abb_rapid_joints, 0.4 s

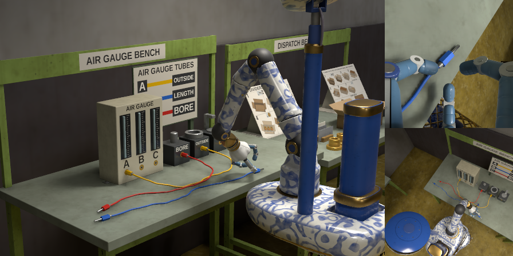R joints 5 29 11 130 115 -58 36, 385 -151 903, -8 -71 -70, -90 -25 36, 35, tips 0 -25 133, 22 13 133, -23 13 133. Torso joints 527. Base. Camera -986 1685 1671, 66 -71 -26, -73 -68 0
MoveAbsJ [4.8,29.0,10.6,129.8,115.1,-57.6,36.1], vmax, fine, tool0;
g_MoveTo 35.2;
Set_thumb [0.0,-25.4,132.6];
Set_index [21.7,12.6,132.8];
Set_middle [-22.7,13.2,133.0];
Set_torso [526.8];
Set_base [0.0,0.0,0.0];

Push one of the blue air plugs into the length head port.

MoveAbsJ [7.0,33.0,7.2,130.0,108.6,-53.4,39.4], vmax, fine, tool0;
g_MoveTo 35.8;
Set_index [22.4,12.3,132.7];
Set_middle [-22.7,13.2,133.1];
Set_base [-0.1,0.0,0.0];
